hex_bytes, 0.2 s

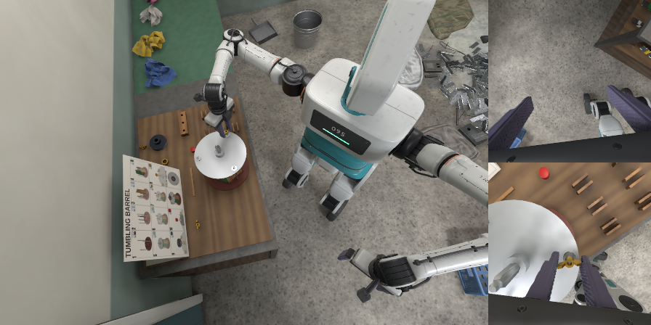R -171 946 566, 0 100 0, 55 0 83, 37. L 290 923 2, 0 100 0, -76 0 65, 128. Base. Camera 1163, -9 91 40, 100 10 0

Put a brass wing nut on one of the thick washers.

80080083E800800800C9F800800800800800800000800800800
